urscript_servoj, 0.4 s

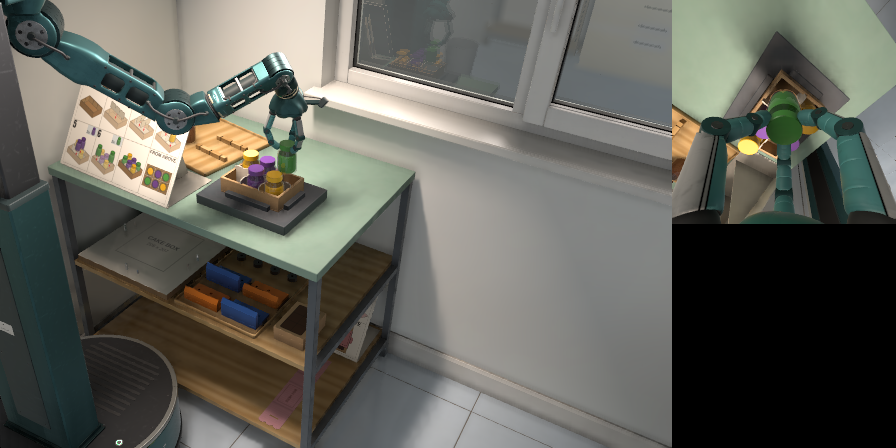R joints 52 47 72 33 -94 134, 471 -404 988, 0 0 -100, -100 -7 0, 36, tips 0 -26 152, 23 13 152, -23 13 152. Torso joints 692. Base. Camera -911 -1135 1795, 77 32 -56, 42 -90 6
servoj([0.9077, 0.8248, 1.2634, 0.5673, -1.6379, 2.3346])
rq_move(192)
set_thumb([0.000, -0.026, 0.152])
set_index([0.023, 0.013, 0.152])
set_middle([-0.023, 0.013, 0.152])
set_torso([0.692])
set_base([0.000, 0.000, 0.0000])

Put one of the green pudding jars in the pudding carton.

servoj([0.9087, 0.7734, 1.2160, 0.5682, -1.5445, 2.2749])
rq_move(218)
set_thumb([0.000, -0.009, 0.144])
set_index([0.001, 0.000, 0.140])
set_middle([-0.001, 0.000, 0.140])
set_base([0.000, 0.000, 0.0005])
